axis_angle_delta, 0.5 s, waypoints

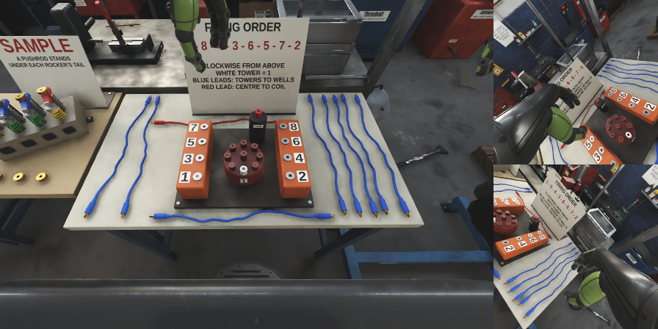R 384 -414 1230, -5 2 -100, 92 40 -4, 45, tips 15 17 125, 24 76 125, 6 78 125, -10 40 66, -22 39 60. L 413 57 1254, 7 -10 -99, -91 40 -10, 45, tips 15 -17 124, 24 -76 125, 6 -78 125, -10 -40 66, -22 -39 59. Base. Head 0 57. Camera 92 -2 1428, 54 0 -84, 0 -100 0

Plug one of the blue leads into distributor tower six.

right position: -0.2 3.2 -7.0; rotation: 0.14 0.04 0.99 16.9; gripper: 4.0; thumb: 0.0 0.2 0.0; index: 0.0 -0.2 0.0; middle: 0.0 -0.4 0.0; ring: 0.0 0.0 0.1; little: 0.0 0.0 0.0
left position: -1.8 6.7 -9.0; rotation: -0.07 -0.36 -0.93 15.8; gripper: 3.0; thumb: -0.1 -0.2 0.0; index: -0.1 0.2 0.0; middle: 0.0 0.3 0.0; ring: 0.0 0.0 0.0; little: 0.0 0.0 0.0
base: 0.0 0.0 0.0
